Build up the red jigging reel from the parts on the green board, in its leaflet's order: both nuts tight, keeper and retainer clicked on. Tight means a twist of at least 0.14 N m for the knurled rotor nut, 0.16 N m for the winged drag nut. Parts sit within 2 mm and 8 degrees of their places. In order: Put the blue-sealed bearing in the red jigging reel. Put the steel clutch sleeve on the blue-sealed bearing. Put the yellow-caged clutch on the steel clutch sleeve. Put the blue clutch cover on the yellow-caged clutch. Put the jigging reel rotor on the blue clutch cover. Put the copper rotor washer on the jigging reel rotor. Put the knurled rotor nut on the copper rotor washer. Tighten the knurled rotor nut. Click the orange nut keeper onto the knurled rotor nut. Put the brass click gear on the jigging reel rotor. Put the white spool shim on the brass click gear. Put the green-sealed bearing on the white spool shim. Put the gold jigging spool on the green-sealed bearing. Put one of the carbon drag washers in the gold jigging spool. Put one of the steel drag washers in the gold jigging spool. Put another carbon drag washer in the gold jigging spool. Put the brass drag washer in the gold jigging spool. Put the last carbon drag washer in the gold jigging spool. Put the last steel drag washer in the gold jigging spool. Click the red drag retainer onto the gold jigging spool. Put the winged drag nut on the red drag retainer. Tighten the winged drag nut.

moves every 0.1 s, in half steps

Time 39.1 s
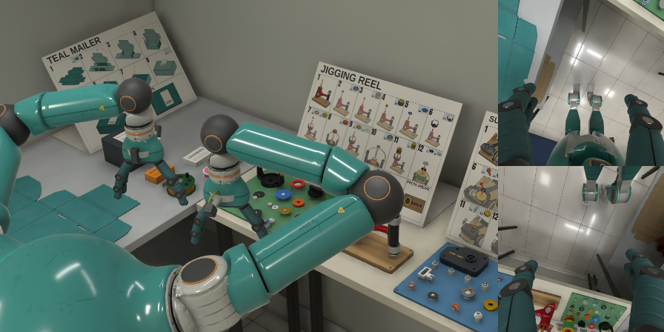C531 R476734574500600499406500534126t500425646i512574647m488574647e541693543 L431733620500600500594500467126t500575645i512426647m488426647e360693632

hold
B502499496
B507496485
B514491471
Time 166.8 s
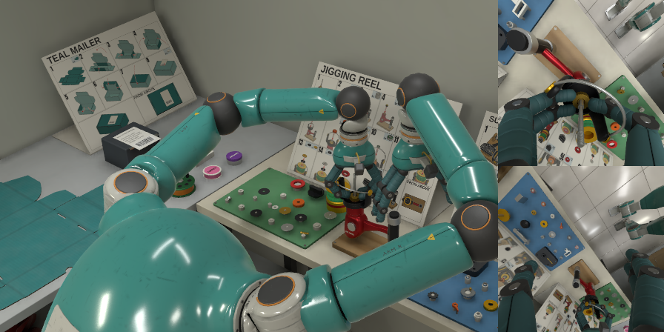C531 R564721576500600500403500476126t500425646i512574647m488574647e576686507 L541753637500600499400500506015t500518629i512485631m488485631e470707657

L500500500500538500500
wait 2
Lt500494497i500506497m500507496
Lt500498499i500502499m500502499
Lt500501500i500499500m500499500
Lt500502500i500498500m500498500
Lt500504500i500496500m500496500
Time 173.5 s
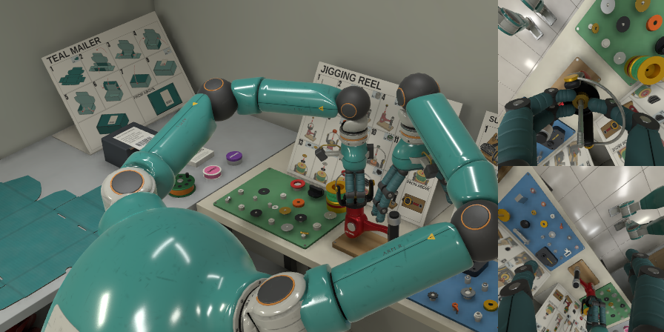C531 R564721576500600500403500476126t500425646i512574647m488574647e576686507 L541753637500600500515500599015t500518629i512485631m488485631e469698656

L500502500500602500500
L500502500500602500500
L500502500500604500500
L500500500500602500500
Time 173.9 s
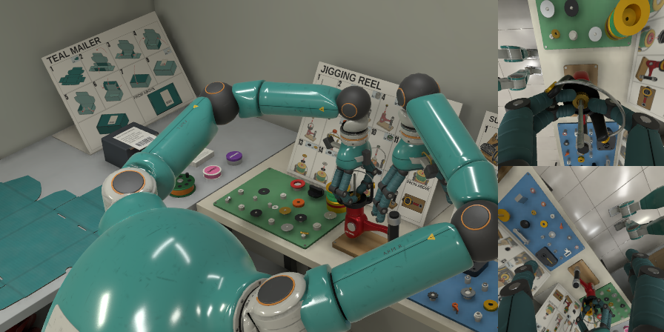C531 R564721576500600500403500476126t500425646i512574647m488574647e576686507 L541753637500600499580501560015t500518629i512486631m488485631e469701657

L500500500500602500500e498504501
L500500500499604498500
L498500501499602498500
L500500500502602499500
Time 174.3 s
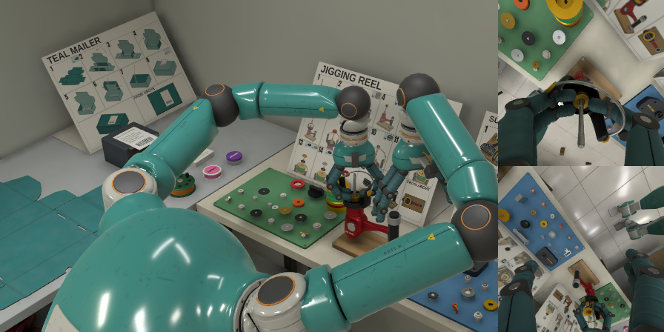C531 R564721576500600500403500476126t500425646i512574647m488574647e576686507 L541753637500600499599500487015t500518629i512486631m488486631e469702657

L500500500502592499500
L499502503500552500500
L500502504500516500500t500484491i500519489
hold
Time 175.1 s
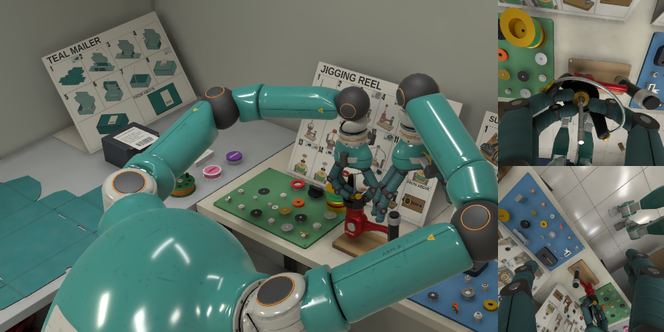C531 R564721576500600500403500476126t500425646i512574647m488574647e576686507 L540753636500600499574500432014t500517629i512483632m488489631e470704657

L503502507500514500500
Lt500484491i500520488m500510491
L505502507
L505502507502504499500
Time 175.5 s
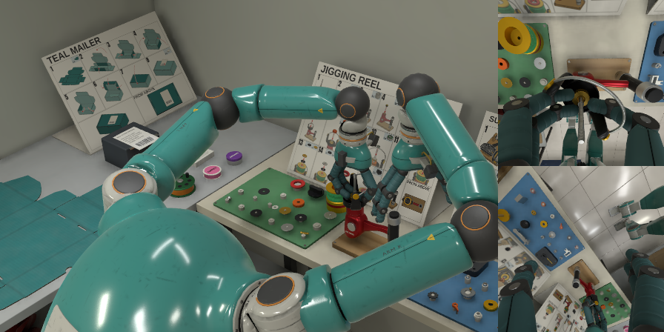C531 R564721576500600500403500476126t500425646i512574647m488574647e576686507 L540753636500600499569500428013t500517629i512483632m488490631e470704657

L505502507502528499500e500492500
L505502507500548500500
L505500507500536500500
L507500506500514500500m500508493
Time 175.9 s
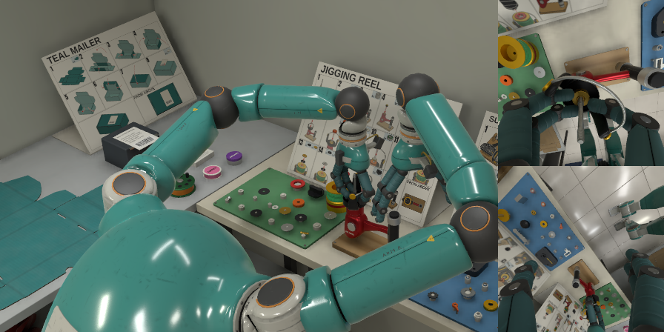C531 R564721576500600500403500476126t500425646i512574647m488574647e576687507 L540753636500600500551500414012t500517629i512483632m488492630e469703657

L507500506
hold
Lt500488494i500516491m500505496
Lt500496498i500506497m500502498
Lt500501500i500499500m500499500
Lt500502500i500498500m500497500
Lt500504500i500496500m500496500
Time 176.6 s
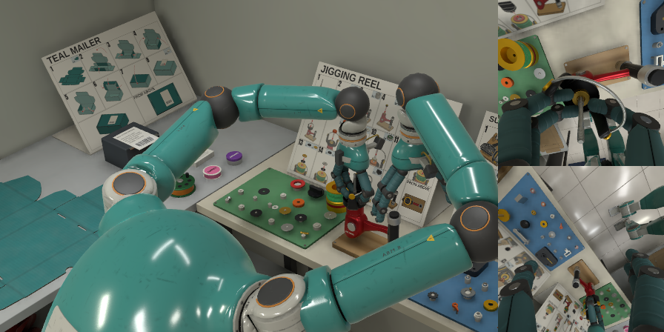C531 R564721576500600500403500476126t500425646i512574647m488574647e576687507 L540753636499600500549500413014t500518629i512482632m488492629e469703657

Lt500505500i500496500m500494500
Lt500505500i500493499m500484501
Lm500482501
Li500495499m500483502
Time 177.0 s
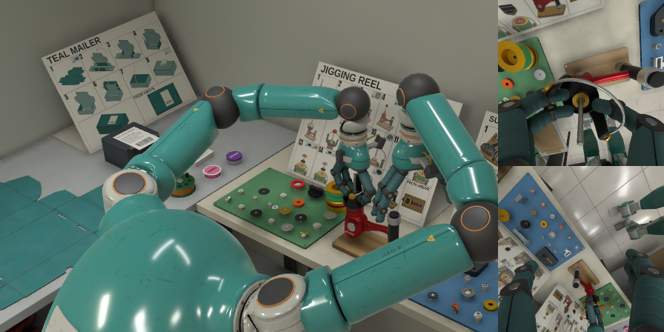C531 R564721576500600500403500476126t500425646i512574647m488574647e577687507 L541753637500600500549500413028t500523629i512476631m488480630e470703657

Li500500499m500496501
L500500500500494500500t500500501i500501500m500502501
L500500500500458500500i500502500m500504500
L500500500500418500500
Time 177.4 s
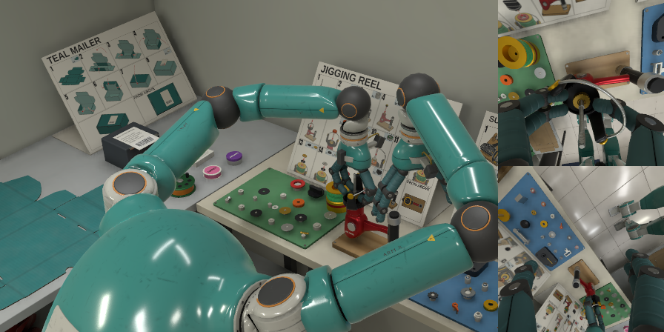C531 R564721576500600500403500476126t500425646i512574647m488574647e577687507 L541753637500600500561500421031t500524630i512476630m488476631e470703657

L500500500500402500500
L500500500500400500500i500501500
L500500500500400500500
L500500500500398500500
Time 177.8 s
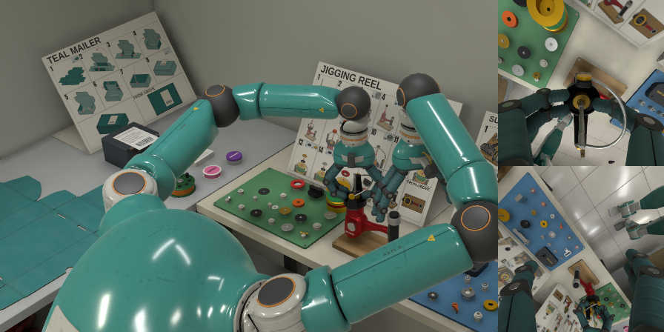C531 R564721576500600500403500476126t500425646i512574647m488574647e576687507 L541753637500600500597500474029t500524630i512477630m488477630e470702657

L500500500500398500500
L500500500500400500500
L500500500500400500500e499488498
L500500500500400500500
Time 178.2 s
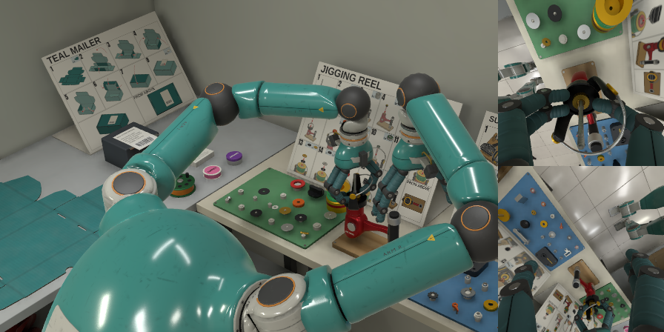C531 R564721576500600500403500476126t500425646i512574647m488574647e576686507 L541753637500600500582500557029t500524630i512477630m488477630e469701657

L499500498498400501500
L499504498498398501500
L501500502500398500500
L500500500500406500500e497484497
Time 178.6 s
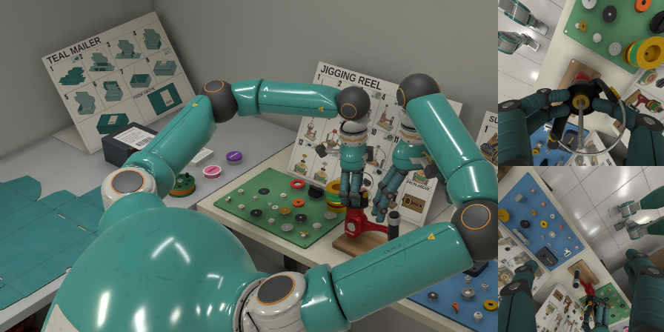C531 R564721576500600500403500476126t500425646i512574647m488574647e577686507 L541753637500600500529500596029t500524630i512478630m488477630e469699657

L500500500500442500500
L500500500500486500500
L501500502500542500500
L500500500500584500500
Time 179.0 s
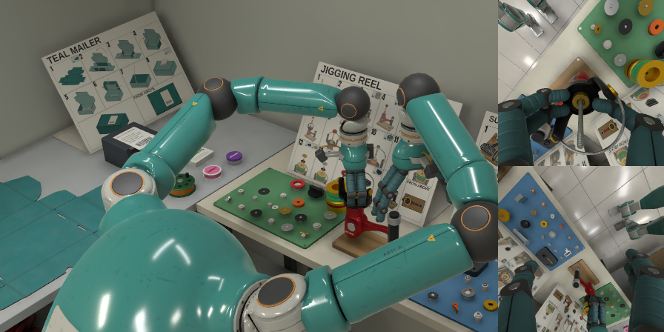C531 R564721576500600500403500476126t500425646i512574647m488574647e576687507 L541753637500600500508500600029t500524630i512478630m488477630e469698656

L500500500500602500500
L500500500500598500500
L500492500500560500500
L500486500500522500500
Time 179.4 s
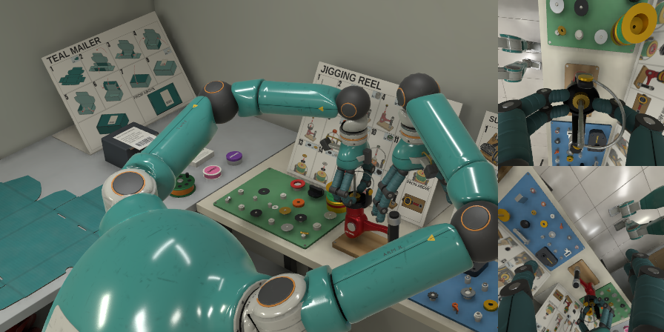C531 R564721576500600500403500476126t500425646i512574647m488574647e577687507 L541753637500600499564501577029t500524630i512478630m488477630e469700657

hold
L500496500
hold
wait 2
Lt500509500i500491500m500491500
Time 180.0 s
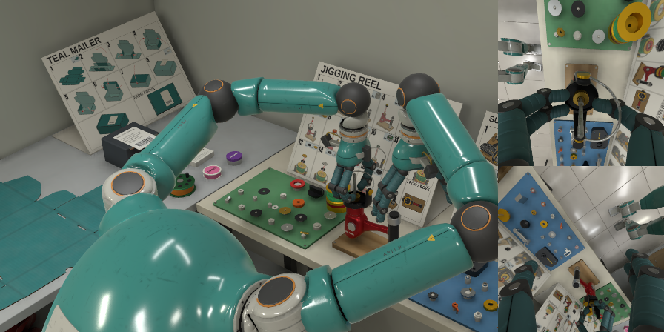C531 R564721576500600500403500476126t500425646i512574647m488574647e576687507 L541751637500600499567500574029t500524630i512478630m488477630e469699656

Lt500513505i500483510m500483510
Lt500518513i500476516m500476516
Lt500522514m500482512
hold
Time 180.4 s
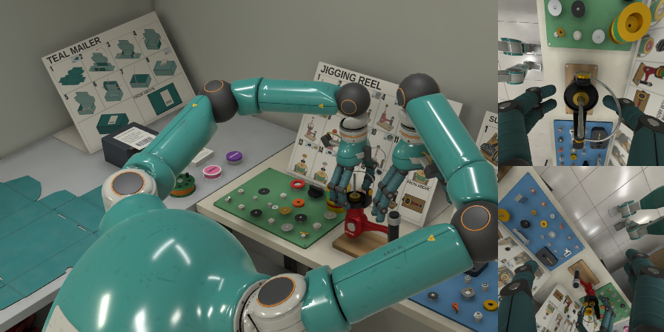C531 R564721576500600500403500476126t500425646i512574647m488574647e576687507 L541751637500600499567500574073t500544642i512454645m488454645e469699656

Li500494502m500494502
hold
hold
hold
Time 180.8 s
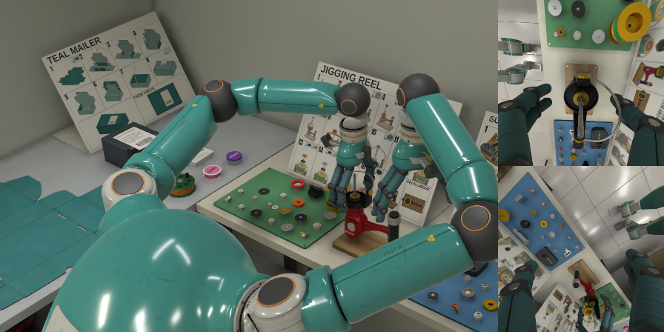C531 R564721576500600500403500476126t500425646i512574647m488574647e576687507 L541751637500600499567500574088t500553645i512448647m488448647e469699656

hold
L500492500
L500478500
L500462500
L500450500
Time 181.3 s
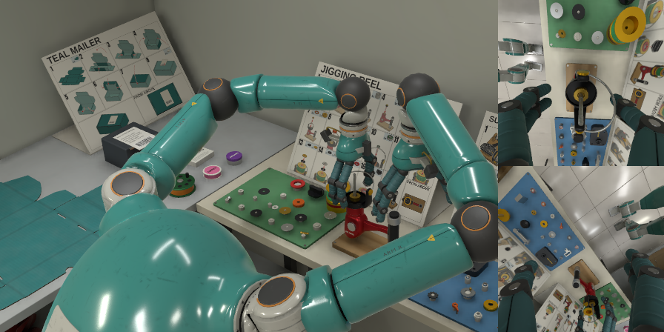C531 R564721576500600500403500476126t500425646i512574647m488574647e577687507 L541748637500600499567501574088t500553645i512448647m488448647e469697656

L502450499
L502462499
L500476500
hold
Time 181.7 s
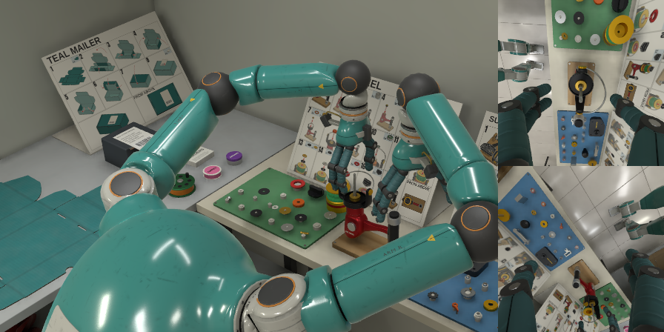C531 R564721576500600500403500476126t500425646i512574647m488574647e577687507 L541738637500600499567501574088t500553645i512448647m488448647e470693654

L500498500
hold
hold
Re499490496 L500516500502500499500e500498504
L500534500
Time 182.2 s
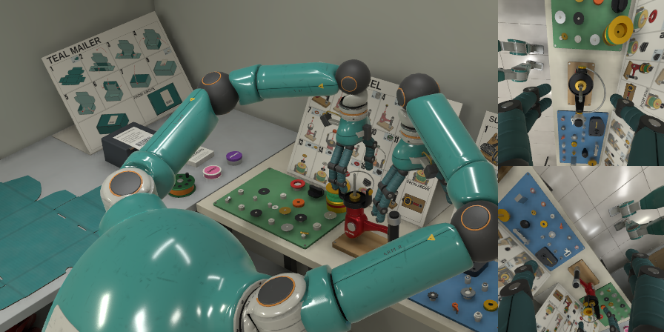C531 R564721576500600500403500476126t500425646i512574647m488574647e576686507 L541739637500600500567500574088t500553645i512448647m488448647e469693654

L500546500
L500552500
L500540500
L500532500
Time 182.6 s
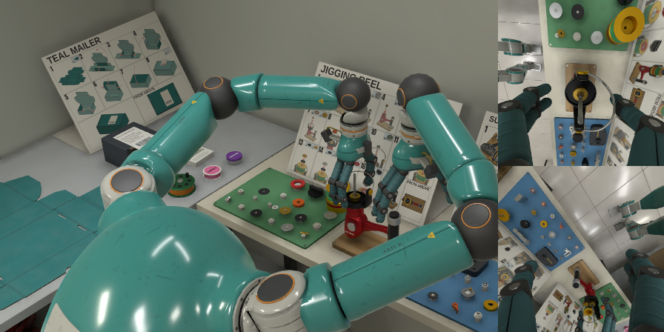C531 R564721577500600500403500476126t500425646i512574647m488574647e576686507 L541749637500600500567500574088t500553645i512448647m488448647e469697656

L498518501
L500506500
hold
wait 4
Lt500489496i500508500m500508500
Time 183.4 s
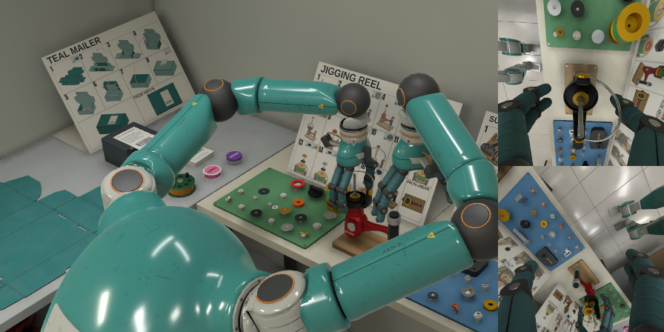C531 R564721576500600500403500476126t500425646i512574647m488574647e576686507 L541751637500600500567500574088t500553645i512448647m488448647e469699656

Lt500485490i500511495m500512495
Li500511493m500512493
Lt500491491i500513485m500513485
Lt500490492i500512488m500512488
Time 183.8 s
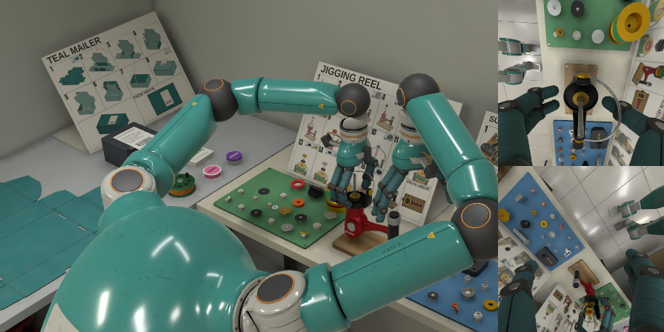C531 R564721576500600500403500476126t500425646i512574647m488574647e576686507 L541751637500600500567500574056t500537635i512463639m488463638e469699656

Li500511492m500511492
Li500510497m500510497
Li500506499m500506499
Lt500498500i500505500m500504500
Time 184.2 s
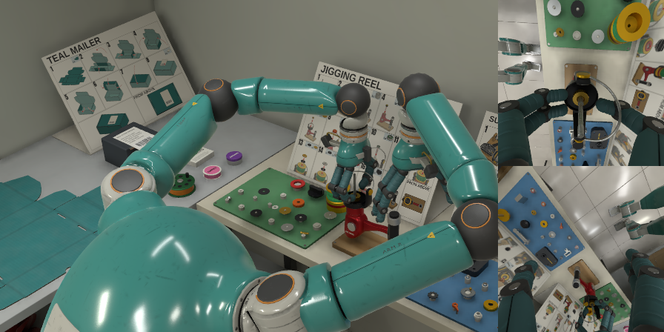C531 R564721576500600500403500476126t500425646i512574647m488574647e576686507 L541751637500600500567500574036t500528629i512475631m488475630e469699656

Lt500495501i500502500
L500504500t500493499i500501499m500501499
L500512500t500497500i500501500m500501500
L500514500501476502500t500498499i500504499m500504499
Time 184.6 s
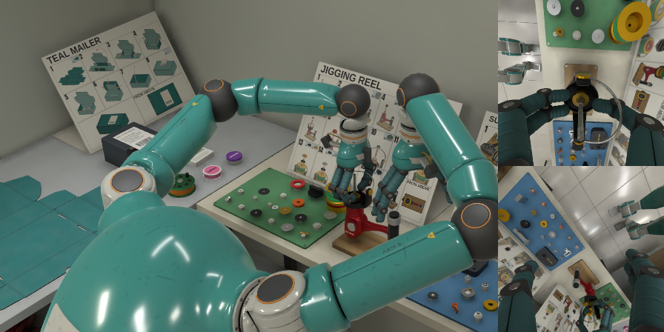C531 R564721576500600500403500476126t500425646i512574647m488574647e576686507 L541752637500600500567500574028t500523629i512478630m488478630e469699656

L500508500500434500500t500494497i500508498m500508498
L500500500500428500500t500500501i500499501m500499501
L498498501500462500500i500497501m500497501
Lt500503502
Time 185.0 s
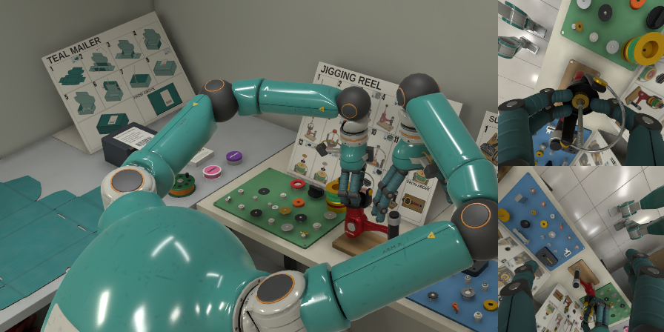C531 R564721576500600500403500476126t500425646i512574647m488574647e576686507 L541753637500600500533500594025t500522629i512480630m488480630e469699656

hold
L500500500500500500500
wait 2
Lt500494500i500505500m500505500
hold
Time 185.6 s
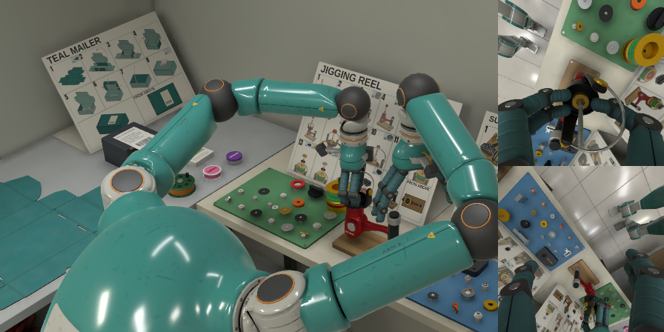C531 R564721576500600500403500476126t500425646i512574647m488574647e576686507 L541753637500600500533500594022t500520630i512481631m488480630e469699656

Li500505500m500505500
Lt500500499i500505500m500505500
Lt500502500i500505500m500505500
Li500505500m500500501
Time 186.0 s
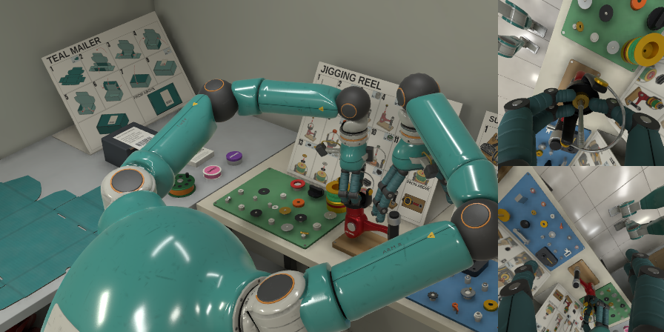C531 R564721576500600500403500476126t500425646i512574647m488574647e576686507 L541753637500600500533500594017t500520630i512486631m488485631e469699656

Lt500497499i500502499m500502499
L501502502t500490495i500507496m500507496
Lt500484491i500512493m500512493
Li500513492
L500504500t500484490i500514491m500514491
L500506500
L500508500
Lm500514492
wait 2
L500508500498522501500
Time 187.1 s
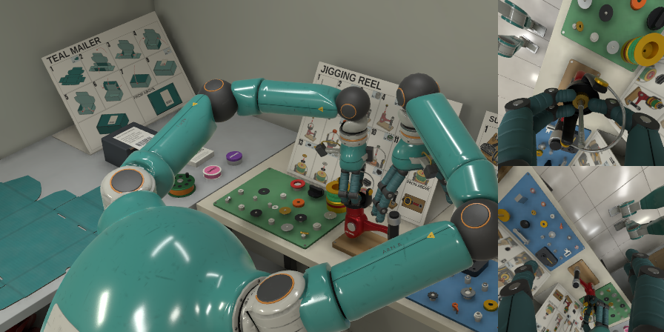C531 R564721576500600500403500476126t500425646i512574647m488574647e576686507 L541753637500600501533499594015t500518629i512486631m488485631e469699656

L500508500498544501500
L500508500501552502500
L498508501501552502500
L496508501501534502500t500486492i500517490
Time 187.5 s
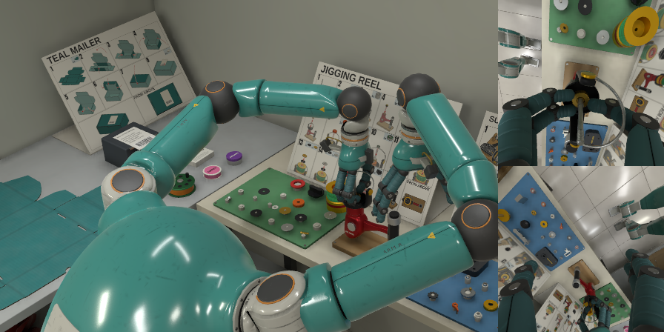C531 R564721576500600500403500476126t500425646i512574647m488574647e576686507 L541753636500600500563500578015t500517628i512483631m488487631e470700656

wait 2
L495504504t500489494i500513493m500508495
L495500504t500496498i500505498m500503498
Lt500501500i500499500m500499500
L495498504t500502500i500498500m500497500
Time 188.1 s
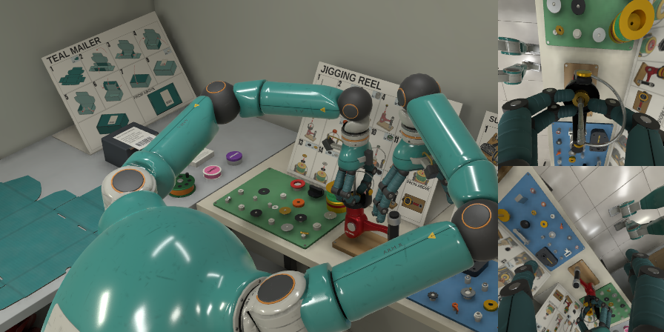C531 R564721576500600500403500476126t500425646i512574647m488574647e576686507 L541753636500600501567500575015t500518628i512483631m488487630e470700656

L495492504t500504500i500496500m500496500
L497488503t500505500i500495500m500495500
L500490500i500495500m500492500
Lt500502501i500497500m500494500
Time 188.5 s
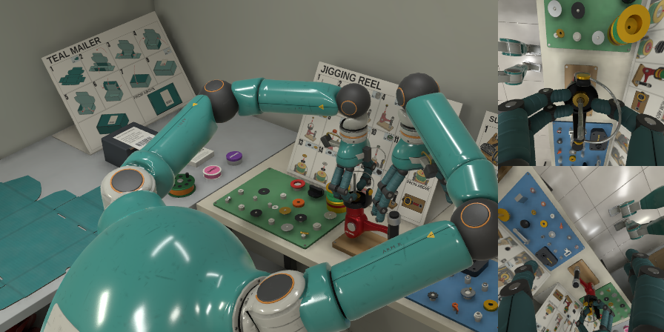C531 R564721577500600500403500476126t500425646i512574647m488574647e576686507 L541751637500600501567500574025t500522628i512479631m488481631e469699656

Lt500501501
hold
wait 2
Lt500508500i500493499m500493500
Lt500513505i500484508m500484508
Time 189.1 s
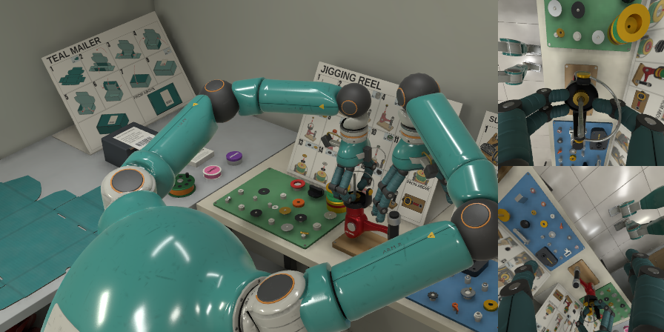C531 R564721576500600500403500476126t500425646i512574647m488574647e576686507 L541751637500600501567500574032t500525629i512476631m488476631e469699656

Lt500517513i500482515m500482515
Lt500523515i500481513m500480513
hold
Li500491502m500491502
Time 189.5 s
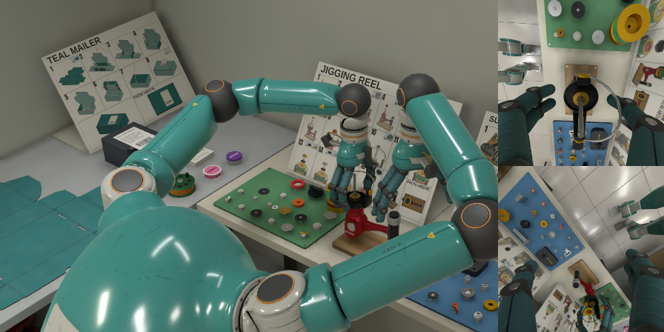C531 R564721576500600500403500476126t500425646i512574647m488574647e576686507 L541751637500600501567500574076t500547644i512455645m488454645e469699656

Lm500495501
hold
hold
hold
L500492500
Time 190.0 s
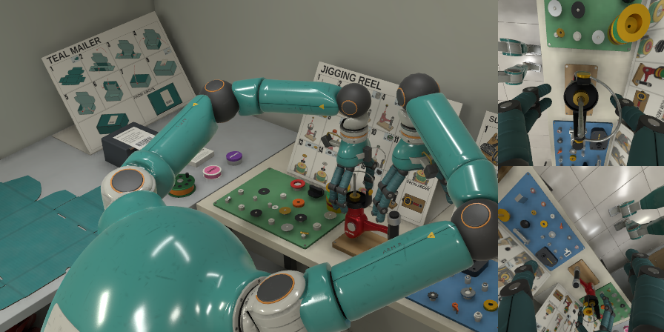C531 R564721576500600500403500476126t500425646i512574647m488574647e576686507 L541751637500600501567500574088t500553646i512448646m488448647e469699656

L500478500
L500462500499502498500e496474495
L500450500
L500450500
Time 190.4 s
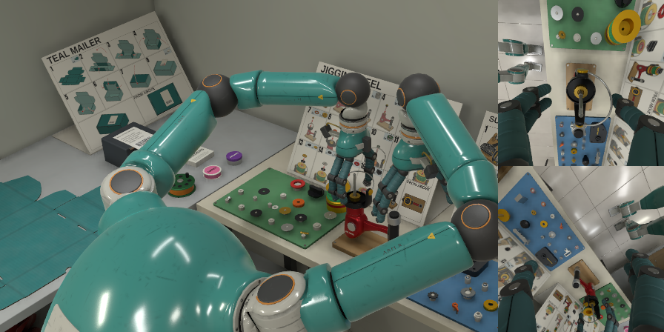C531 R564721576500600500403500476126t500425646i512574647m488574647e576686507 L541744637500600500568500574088t500553646i512448646m488448647e469695655

L502460499
L502476499
L500490500
hold
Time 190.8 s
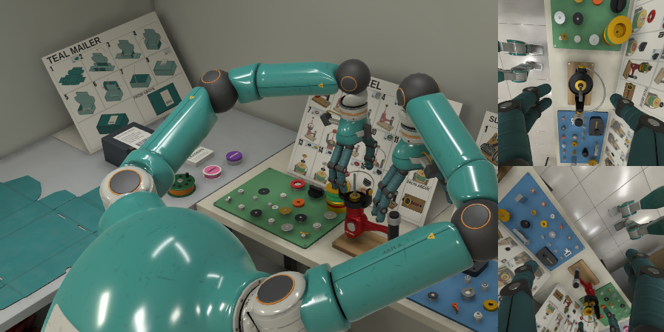C531 R564721576500600500403500476126t500425646i512574647m488574647e576686507 L541738637500600500568500574088t500553646i512448646m488448647e469692654

hold
L499482503500506500500t500489496i500509498m500508500
L496466506500514500500t500485490i500513493m500512495
L483470522500520500500t500488491i500514490m500512493
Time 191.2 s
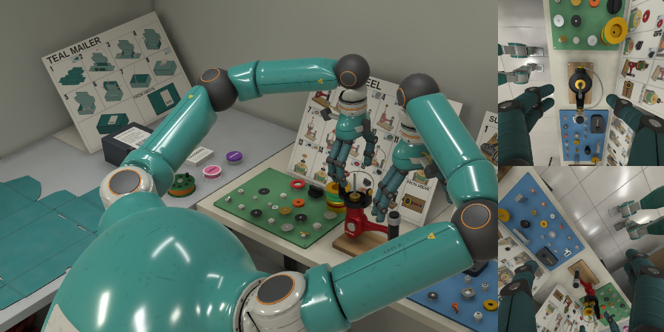C531 R564721577500600500403500476126t500425646i512574647m488574647e576686507 L541735637500600500570500571077t500546644i512453645m488452646e469691654

L469486542501524502500t500493492i500513487m500513485
L460518556500526500500t500490492i500511491m500512488
L455548560500526500500i500505494m500511492
L455560560500524500500i500502498m500503498
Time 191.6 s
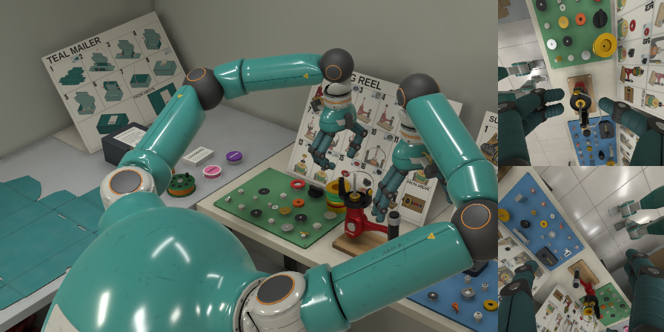C531 R564721576500600500403500476126t500425646i512574647m488574647e576686507 L532737648500600500583500555043t500531631i512471631m488471631e460693660

L454560559498524501500t500497498i500503499m500503499
L454560559500524500500t500500503i500502500
L455562560500526500500t500499503i500508498m500508498
L455560560500526500500t500499499i500501500m500501500
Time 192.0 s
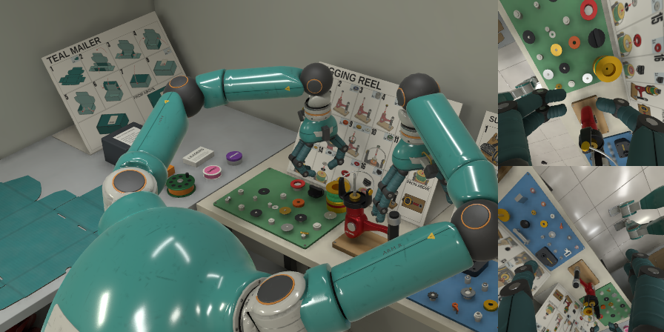C531 R564721576500600500403500476126t500425646i512574647m488574647e576686507 L523749660500600500591500541038t500529631i512473630m488474630e448700666

L455560560500524500500
L456564558500524500500t500499498i500498501e456518513
L460566552500524500500
L470566539500524500500
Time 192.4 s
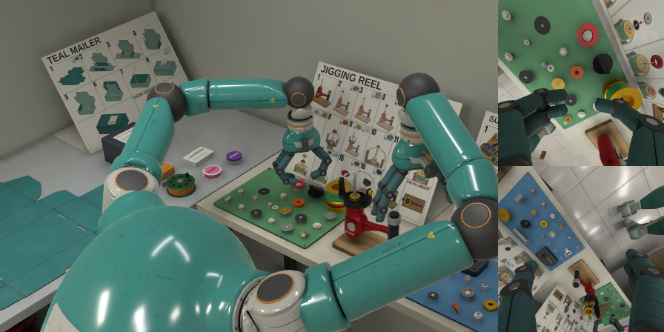C531 R564721577500600500403500476126t500425646i512574647m488574647e576685507 L512765674500600499598500520036t500527629i512474630m488474630e438705669

L480568527500524500500
L491554514502526499500
L496538506502524499500
L498520501500514500500
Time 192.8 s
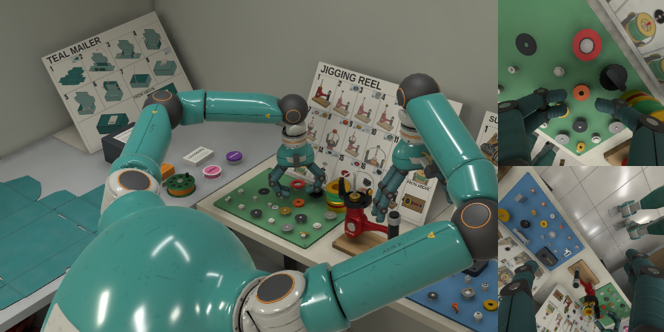C531 R564721576500600500403500476126t500425646i512574647m488574647e576686507 L509777678500600500600500502036t500527629i512474630m488474630e436710670

hold
hold
hold
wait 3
L502514499
